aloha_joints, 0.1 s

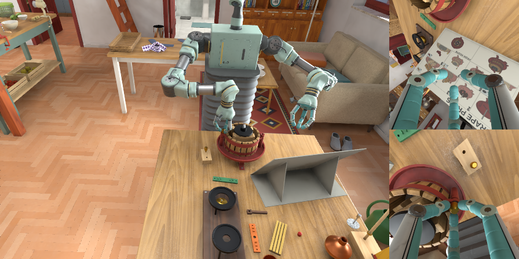R joints 72 21 -84 110 113 -117 -85, 424 -46 161, -1 0 -100, -86 -51 1, 19, tips 0 -17 146, 15 8 146, -16 9 146. L joints 26 61 -17 126 92 -89 39, 490 302 259, 56 -33 -76, -66 38 -65, 30, tips 0 23 146, 20 -12 147, -20 -12 146. Torso joints 422. Base. Camera 1449 -179 940, -79 -2 -61, -4 100 3
[0.458, 1.067, -0.299, 2.195, 1.605, -1.551, 0.673, 0.21, 0.000, 0.023, 0.146, 0.020, -0.012, 0.147, -0.020, -0.012, 0.146, 1.257, 0.374, -1.460, 1.913, 1.980, -2.043, -1.483, 0.13, 0.000, -0.017, 0.146, 0.015, 0.008, 0.146, -0.016, 0.009, 0.146, 0.422, 0.000, 0.000, 0.000]

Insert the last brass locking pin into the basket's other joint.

[0.457, 1.068, -0.298, 2.195, 1.606, -1.549, 0.672, 0.21, 0.000, 0.023, 0.146, 0.019, -0.012, 0.147, -0.020, -0.012, 0.146, 1.257, 0.374, -1.461, 1.914, 1.980, -2.043, -1.483, 0.17, 0.000, -0.019, 0.147, 0.017, 0.009, 0.147, -0.017, 0.010, 0.147, 0.423, 0.000, 0.000, 0.000]
